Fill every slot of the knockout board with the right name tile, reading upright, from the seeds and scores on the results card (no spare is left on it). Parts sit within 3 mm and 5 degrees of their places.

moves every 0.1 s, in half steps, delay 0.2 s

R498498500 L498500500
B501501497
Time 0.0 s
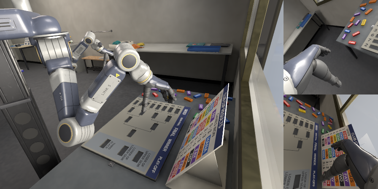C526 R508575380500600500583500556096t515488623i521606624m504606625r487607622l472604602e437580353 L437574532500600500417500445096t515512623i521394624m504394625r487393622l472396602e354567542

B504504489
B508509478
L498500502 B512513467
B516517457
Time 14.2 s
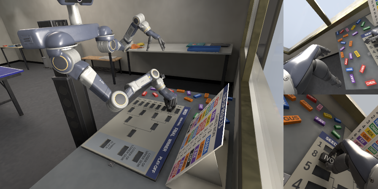C526 R537631464500600500587500450012t515527624i515564626m507544566r490542559l479541553e461590417 L521552541500600500403500524096t515512623i521394624m504394625r487393622l472396602e458549596

R498500498t500508498i500493498m500501500
R498504498500498500500i501492498m500500498r499501498l500501499
R498508500t501504499i501496499m500500499r500500499
R498508500t500499500i501500500m500500501r500500501l500499500
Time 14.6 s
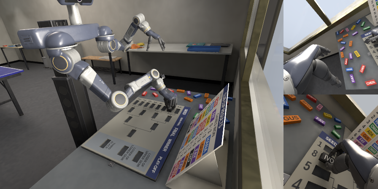C526 R537631464500600500587500450012t515528624i515564626m506544567r490541560l479540555e461590417 L521552541500600500403500524096t515512623i521394624m504394625r487393622l472396602e458549596

Rt500498500i500502500l500499501
Rt500497500i500503500r500500501
R498502498t500497500i500504500
hold
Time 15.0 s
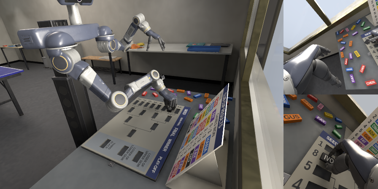C526 R537633464500600500587500451014t515526624i516565626m506544568r490541560l479539554e461590417 L521552541500600500403500524096t515512623i521394624m504394625r487393622l472396602e458549596

Rt500497500i499504500
R498492498
R498478498
R501470510500498500500t500491500i500510500m500500502r500500502l501500502
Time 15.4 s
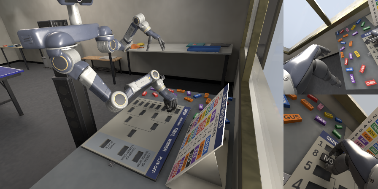C526 R537633464500600500587500451018t515523624i515568625m506544568r490541561l478539555e461590417 L521552541500600500403500524096t515512623i521394624m504394625r487393622l472396602e458549596

R502476532500496500500t500484500i500517500m500499504r500499503l500500503
R506486558500492500500t500485500i500516500m500499505r500499503e526474534
R511494581500490500500t500491500r500499503l500500502e532466554
R517498601500488500500m500500502e531460574
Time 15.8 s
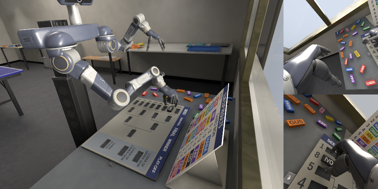C526 R537628469500600500588500453037t515511624i515583625m506544571r490541563l478539557e463589419 L521552541500600500403500524096t515512623i521394624m504394625r487393622l472396602e458549596

R518498617500486500500l501500501e526454593
R515498615500486498500l500500501e516450597
R513500601502488498500r500500501l500500501
R509504578502490498500
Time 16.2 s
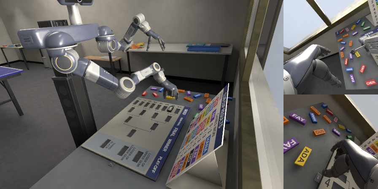C526 R541628492500600499592500462046t515505624i515588625m506543574r490540565l479539559e470580435 L521553541500600500403500524096t515512623i521394624m504394625r487393622l472396602e458549596

R505510552500492498500
R504508528
R501502510502498500500
hold
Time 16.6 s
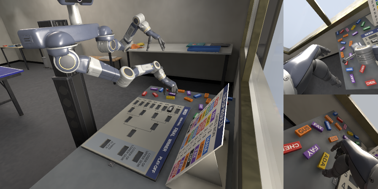C526 R544629508500600499595499468046t515505624i515588625m506543574r490540566l478539559e470571453 L521552541500600500403500524096t515512623i521394624m504394625r487393622l472396602e458549596

hold
R496514496
R496528496
R496526498t500505500i500495500r500500499
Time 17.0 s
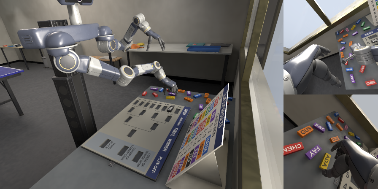C526 R544630509500600500595500469046t515505624i515588625m506543574r490540566l478539559e469570454 L521552541500600500403500524096t515512623i521394624m504394625r487393622l472396602e458549596

R496516498t500503500i500497500r499500500
Rt500505500i500495500
R498500496t500502500i500498500
Rt500507500i500493500m500500499r500500499l501500499
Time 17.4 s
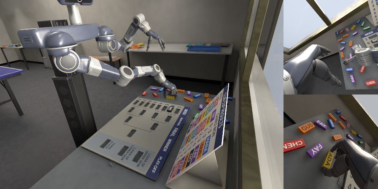C526 R544635508500600500595500469041t515508624i515585625m506543574r490540566l478539559e468571456 L521552541500600500403500524096t515512623i521394624m504394625r487393622l472396602e458549596

Rt500501500i500498500m500500501r501500500l501500500
Rt501506500i501494500m500500499r500500499l500500499
Rt501511499i501489499m500500497r500500497l500500497
Rt500513499i501487499
R498496498t500512499m500500497r500500497
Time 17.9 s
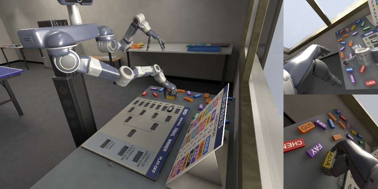C526 R544635508500600500595500469037t515510624i515582625m506543573r490540565l479539559e468571456 L521552541500600500403500524096t515512623i521394624m504394625r487393622l472396602e458549596

R498480498t500508499i501491499m500500497r500500497l501501498
R496464496500498500500t500506500i500493500m500500497l501501498
R485462483500492500500t500505500i500495500m500500497r500501498l500501498
R474470468500482500500t500504500i500497500m500501498
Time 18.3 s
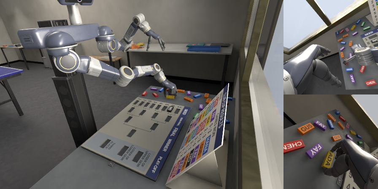C526 R544634508500600500595500468036t515511624i515581625m506543569r490540562l479540556e469571455 L521553541500600500403500524096t515512623i521394624m504394625r487393622l472396602e458549596

R465484452500470500500t501503500m500500501r500501500l500500501
R456494443500458500500i501498500m500500502r500501501e487556391
R452496443500450500500i500497500m500500503r500500502l501499502e477550391
R454498447500446500500t500504500i500496500e467544400
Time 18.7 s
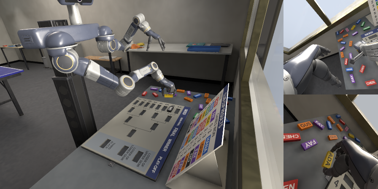C526 R539628502500600500598500482038t515510624i515582626m506544567r490541560l478541554e469579440 L521552541500600500403500524096t515512623i521394624m504394625r487393622l472396602e458549596

R457498451500444500500t500506500i500493500
R461498454500442502500t500507500m500500498r500501498l500500499
R465498458500442502500l500501498
R469498460500444500500t500506500i501495500m500500498
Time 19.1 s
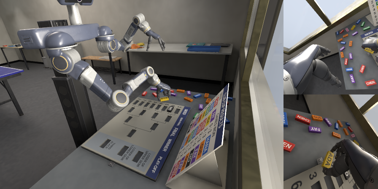C526 R528627489501600500596499527037t515510624i515581626m506544570r490541562l479540556e462589417 L521552541500600500403500524096t515512623i521394624m504394625r487393622l472396602e458549596

R471498462500444500500t500505500
R472500464500444500500e487494451
R476500469500450500500t500508499i500492499
R480500475500458500500t500509499i500491499m500500498r499501499l500500499
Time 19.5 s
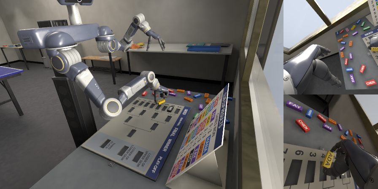C526 R523627481500600500579500561037t515511625i515582626m506544567r490541560l479541554e455593404 L521552541500600500403500524096t515512623i521394624m504394625r487393622l472396602e458549596

R485506481500468502500r499501498l500500498
R489514487500476502500t500507500i500494500m500501498
R493516490500486500500t500505500i500495500
R496512494500492500500t500504500i501496500m500500502r500499501l501500501
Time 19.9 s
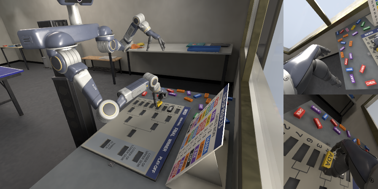C526 R518628476500600501556499583037t515511624i515581626m506544566r490542559l478541553e453591397 L521552541500600500403500524096t515512623i521394624m504394625r487393622l472396602e458549596

R496506496t500503500i501497500m500499503r500499502l501499502
R498502498m500499504r500499503l501499503
Rt500505500i500495500
Rt500508500i500492499m500500501
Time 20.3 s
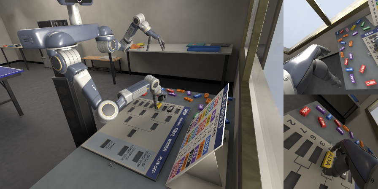C526 R518631475500600501549500587038t515510624i515582626m506544567r490541560l479540554e452591397 L521552541500600500403500524096t515512623i521394624m504394625r487393622l472396602e458549596

Rt500509500i500491499m500500497r500501498l500501498
R496500500i501492499
R496502500t501507500i501494500r500501497
R496504498t501505500i501496500r500500499
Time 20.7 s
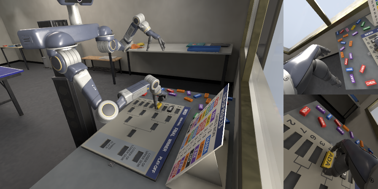C526 R518631475500600501549500587037t515510625i515581625m506544567r490542560l479540554e452592397 L521552541500600500403500524096t515512623i521394624m504394625r487393622l472396602e458549596

R498506498t500503500i500497500
R498506498t500501500i500498500r500500501
R498504500t500499500i500501500
R498502498t500498500i500502500
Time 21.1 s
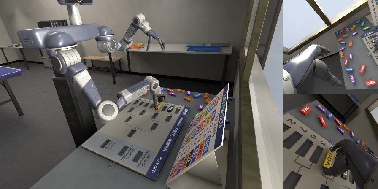C526 R517632475500600501549500587038t515510625i515582626m506544566r490542559l478541553e452592397 L521552541500600500403500524096t515512623i521394624m504394625r487393622l472396602e458549596

Rt500497500i500503500
Ri500503500
Rt500497500
Rt500497500
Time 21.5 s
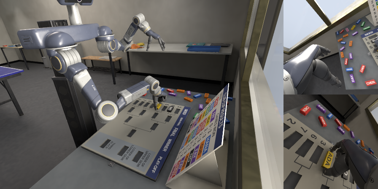C526 R517633475500600501549500587040t515509625i515584626m506544566r490542559l478541553e452592397 L521552541500600500403500524096t515512623i521394624m504394625r487393622l472396602e458549596

R496492498t499496500
R496476498t500498500m500500503r500499503l500499502
R499470510500504498500t500509500i500491500m500500508r500498507l500498506
R498478528500512500500i500489500
R497486552500520500500t500509500i500489500
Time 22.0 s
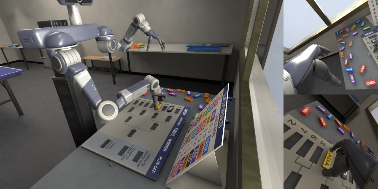C526 R517632475500600500549500587044t515506625i515586626m506544566r490542559l478541553e452592397 L521553541500600500403500524096t515512623i521394624m504394625r487393622l472396602e458549596

R497494572500528500500t500509500
R496498588500536500500t500500499i500497499e530494558
R494498599500542498500t501506499i501490498m500500499r500500498l501501499e535490574
R495498605500542498500t500501500i500499500m500500501r500501500l501500500e534486588
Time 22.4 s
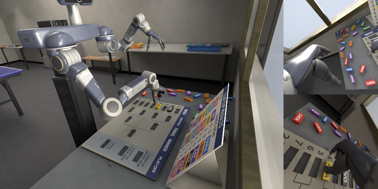C526 R517627486499600500562500579026t515517625i515573626m506543574r490540566l478539559e456591403 L521552541500600500403500524096t515512623i521394624m504394625r487393622l472396602e458549596

R495500607502542498500t500505500i500497500m500500499r500500499l501500500e531482600
R496500598502540498500t499502500i499504501m500500501r500500501l500500501e524478599
R495502582500536500500t500504500i500497500m499500500e516476591
R496506562500528500500t500501500i500502500m500500501e507478574
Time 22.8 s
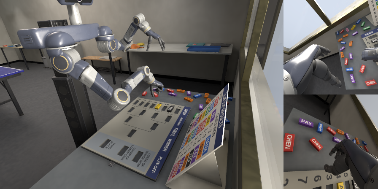C526 R517628509500600500583500556021t515521624i516569625m507543574r490540566l479539559e464588422 L521552541500600500403500524096t515512623i521394624m504394625r487393622l472396602e458549596

R495510544502518498500
R498508524502510498500t500499500
hold
hold
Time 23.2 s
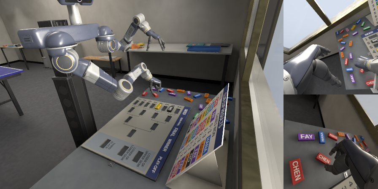C526 R516629524500600500593500537019t515523624i515570625m506543574r490540566l478539560e466583438 L521552541500600500403500524096t515512623i521394624m504394625r487393622l472396602e458548596

R496502498
R496516498500500500500
R498526496t500502500i500498500
R498524496t500505500i500497500m500500499r500500499
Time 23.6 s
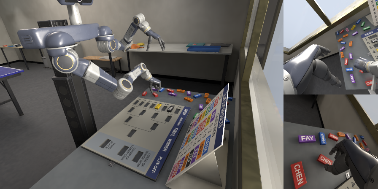C526 R517630525500600500594499535020t515523624i515571625m507543574r490540566l478539560e466583440 L521552541500600500403500524096t515512623i521394624m504394625r487393622l472396602e458549596

R498516498t500503500i500498500m499500500r500500499
R498508498t500504500i500496500r500499500
Rt500503500r500500501
Ri500496500
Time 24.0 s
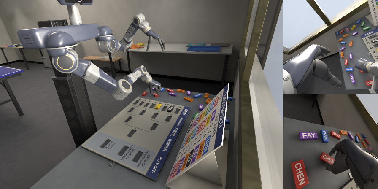C526 R516635525500600500594500535015t515526624i516569625m506543574r490540566l478539560e465585440 L521552541500600500403500524096t515512623i521394624m504394625r487393622l472396602e458549596

Rt500503499i500497499r500501500
Rt501509498i501492498m501500497r500500497l500500498
Rt501514496i501487496l501500497
Rm500500497r500500497
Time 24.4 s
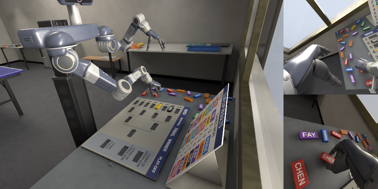C526 R516635524500600500594500535012t515528624i516566625m506543574r490540566l478539560e465585440 L521552541500600500403500524096t515512623i521394624m504394625r487393622l472396602e458549596

R498494500m500500497r500500497l501501497
R498480500i502487497m500500497r500500497
R496464496m500500497r500500497l500500498
R490462477500502500500m500500497r500500497l500500498
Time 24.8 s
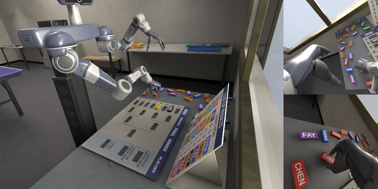C526 R516635525500600500594500535010t515530624i515566625m506543570r490540562l479539556e465585440 L521552541500600500403500524096t515512623i521394624m504394625r487393622l472396602e458549596

R483470457500504500500
R476478431500506500500m500500497r500501497l500501498e490522443
R466484412500508502500e479532427
R463492394500508502500e461542418
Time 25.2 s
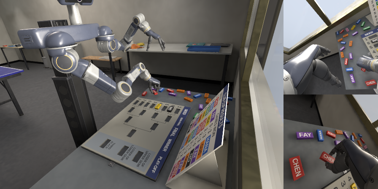C526 R514627518501600500594499533010t515530624i515565625m507543566r490540559l479540553e465586435 L521552541500600500403500524096t515512623i521394624m504394625r487393622l472396602e458549596

R460498384498510500500t500511497i502489497m500501498r499501499l500501499e443546418
R460498380498512500500e429546422
R462500380500514500500m500501499r500501499l500501499e415546431
R464502378498514500500r500502499e402542442
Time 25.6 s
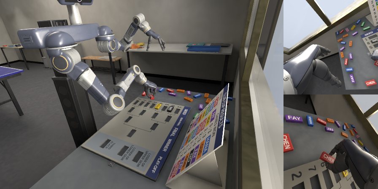C526 R506626495501600501596499526010t515530624i515566625m507544563r490541557l478541552e456595418 L521552541500600500403500524096t515512623i521394624m504394625r487393622l472396602e458549596

R466502380498514502500e391538459
R471500394498514502500e383536491
R476502405498514500500e378536532
R478502413498514500500e369532579
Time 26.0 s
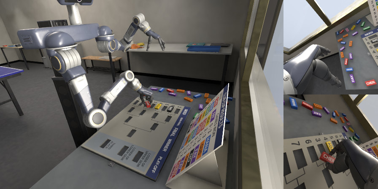C526 R500626472500600501599499517010t515530624i516566625m507545563r490543556l478542551e434604405 L521552541500600500403500524096t515512623i521394624m504394625r487393622l472396602e458549596

R481498415498514500500e377516620
R481498415498514500500e406498620
R478504407498514500500
R477504391498518502500
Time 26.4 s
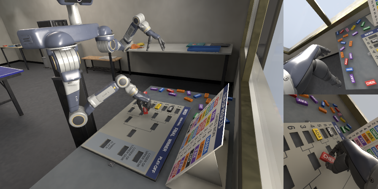C526 R495625450501600501600499505010t515530624i516566625m507545563r490543556l478542551e406611422 L521552541500600500403500524096t515512623i521394624m504394625r487393622l472396602e458549596

R478502379500522502500
R480500377500522500500
R480500377498524500500
R482500377498526500500
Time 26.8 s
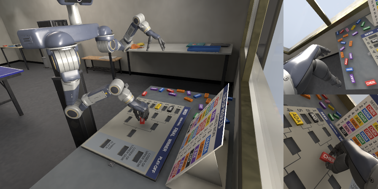C526 R491626429500600501600500492010t515530624i516566625m507545563r490543556l478542551e396608438 L521552541500600500403500524096t515512623i521394624m504394625r487393622l472396602e458549596

R484498377500526500500
R486498375500528500500
R488502381498528500500t502510498
R491508396498524500500
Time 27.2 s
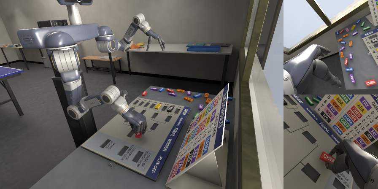C526 R487626402500600501596500474010t515530624i516566625m507545563r490543556l478542551e400609437 L521552541500600500403500524096t515512623i521394624m504394625r487393622l472396602e458549596

R493512416500520500500
R494514438500516498500i501490497
R495516456498512498500t501509497i501491497
R496514474498506500500
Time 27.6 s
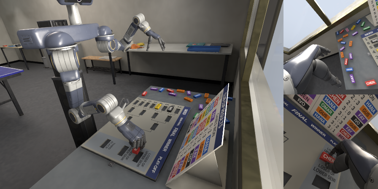C526 R485628379500600501590501456011t515529624i516565625m507545563r490543556l478542551e405611429 L521552541500600500403500524096t515512623i521394624m504394625r487393622l472396602e458549596

R497512486
R500506496500502500500t501512497i502488497
Rt501513497
hold
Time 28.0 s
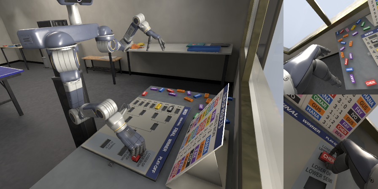C526 R485631372500600500587500451011t515529624i515565625m507545563r490543556l478542551e406611427 L521552541500600500403500524096t515512623i521394624m504394625r487393622l472396602e458549596

Ri502487496
hold
hold
R496504500
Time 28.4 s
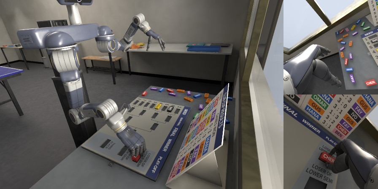C526 R485631372500600500587500451010t515530624i516565625m507545563r490543556l478542551e406611427 L521552541500600500403500524096t515512623i521394624m504394625r487393622l472396602e458549596

R496508500t501511497i501489497
R498508498t500505499i500495499
R498506498t500499500i500501500
Rt500498500i500502500
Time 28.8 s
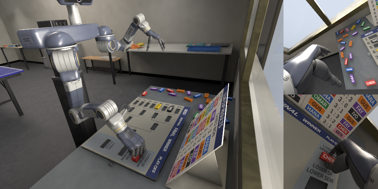C526 R485632372500600500587500451011t515529624i516565625m507545563r490543556l478542551e406611428 L521552541500600500403500524096t515512623i521394624m504394625r487393622l472396602e458549596

R498502500500498500500t500497500i500503500
hold
hold
Rt500498500
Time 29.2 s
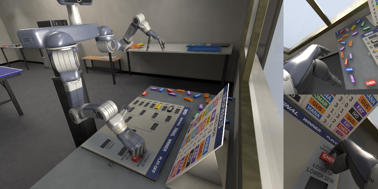C526 R485633372500600500587500451014t515528624i516568625m507545563r490543556l478542551e406611428 L521552541500600500403500524096t515512623i521394624m504394625r487393622l472396602e458549596

Ri501501500
Rt500498500
hold
Rt500498500
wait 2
Rt501499501 Li499500500m500513500r500505501
Li496500500m500539491r500528499l501515506
Li495500500m501556468r501560477l505546502
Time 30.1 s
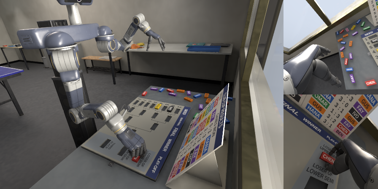C526 R485633372500600500587500451016t515525624i517569625m507545563r490543556l478542551e406611428 L521552541500600500403500524096t515512623i521394624m504394625r487393622l472396602e458549596

Ri500499500 Li496500500m502544454r502557452l507562477
Lm502520462r505530449l506544454
Ll504516459
Lm500501494r500500490l501501482
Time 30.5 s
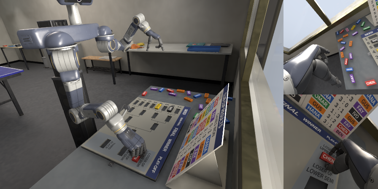C526 R485633372500600500587500451016t515526624i517569625m507545563r490543556l478542551e406611428 L521552541500600500403500524074t515512623i516395624m505452594r489454597l475445602e458549596

hold
R498496500t501498500 Lt500494501i499511501m500500499r500500499l501499497
R498482500 Lt500488501i499517501l500499497
R498464498t500500499 Lt500487501i500513501
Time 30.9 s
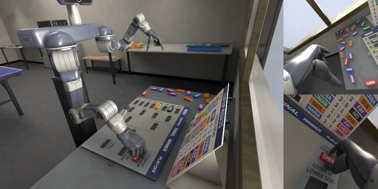C526 R485633372500600500587500451016t515526624i517568625m507545563r490543556l478542551e406611428 L521552541500600500403500524072t515512623i516395624m506457575r490460567l479462563e458549596

R498450498t499500500i499500500m500499504r500499502l500499501 Lt500489500
R496438498500498500500i499501500m500499506r500498506l501498505 Lt500496500i501506500r500500499
R494426498502494500500m500500506r500499504l500499503e516498441 Lt500498500i500501500r500500499
R494414496502494500500i499501500m500500506r500497504l501499505e521494424 L504502496500498500500t500498500r501500500
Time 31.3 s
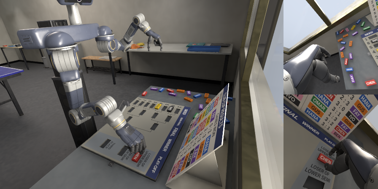C526 R484626372500600500587500451017t516525624i516568625m507544564r490543556l478542551e407611425 L521552541500600500403500524049t515498624i515411626m506456574r490460566l478461560e458549596

R492402497500492500500m500500505r500498504l501499504e528486408 L519510489500494500500r500500501
R494394498500490500500m500500502 L539522479500488498500
R492392497500492500500m500500502r500500502l500500502 L558536472500484498500
R492392499502490500500r500500502 L572548467500480500500
